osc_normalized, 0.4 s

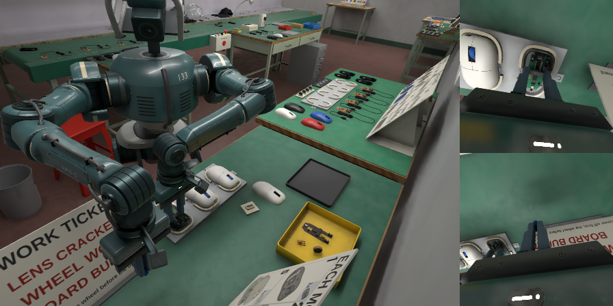R 599 -194 105, -2 -1 -100, 41 -91 0, 6. L 436 -80 44, 0 0 -100, 41 -91 0, 29. Base. Camera 931 -212 601, -71 41 -57, 46 89 7

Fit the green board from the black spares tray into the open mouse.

[0.000, 0.000, 0.000, 0.000, 0.000, 0.000, 0.89, -0.005, 0.002, 0.028, 0.000, 0.000, 0.000, 0.67, 0.000, 0.000, 0.000]
